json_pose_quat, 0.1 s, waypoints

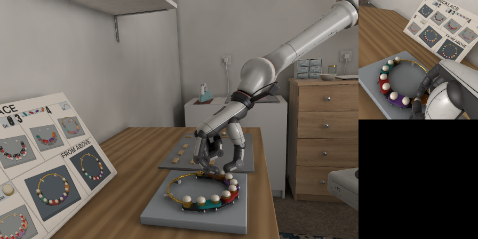R 608 18 41, 2 20 -98, 100 -9 0, 3, tips 25 48 154, 26 81 157, 9 64 89, -14 61 80, -31 59 73. Base. Camera 812 626 334, -17 -96 -22, -98 18 -6
{"arm": {"position": [0.608, 0.018, 0.041], "rotation": [0.071, -0.735, -0.670, -0.075], "gripper": 0.003, "thumb": [0.025, 0.048, 0.154], "index": [0.026, 0.081, 0.157], "middle": [0.009, 0.064, 0.089], "ring": [-0.014, 0.061, 0.080], "little": [-0.031, 0.059, 0.073]}, "base": [0.000, 0.000, 0.000]}

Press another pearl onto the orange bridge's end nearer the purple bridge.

{"arm": {"position": [0.607, 0.018, 0.041], "rotation": [0.068, -0.735, -0.670, -0.077], "thumb": [0.025, 0.047, 0.154], "middle": [0.009, 0.063, 0.090], "ring": [-0.014, 0.062, 0.079], "little": [-0.030, 0.059, 0.073]}, "base": [0.000, 0.001, 0.000]}
